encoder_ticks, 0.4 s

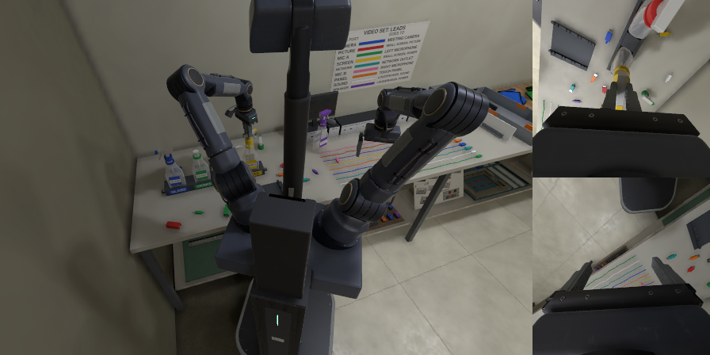R joints -3 -1 1 118 -22 66 13, 332 -252 319, 0 0 -100, 0 100 0, 110. L joints 31 28 33 96 -38 63 -20, 474 289 249, 3 -3 -100, 60 80 0, 15. Torso joints 578. Base. Camera -536 -69 970, 70 20 -69, 24 -97 -3
2017,2035,2061,3390,1798,2801,2200,110,2399,2365,2421,3144,1617,2762,1821,15,578,0,0,2048

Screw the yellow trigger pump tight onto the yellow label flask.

2017,2034,2062,3389,1798,2803,2201,110,2475,2411,2540,3124,1562,2828,1274,8,577,0,0,2048
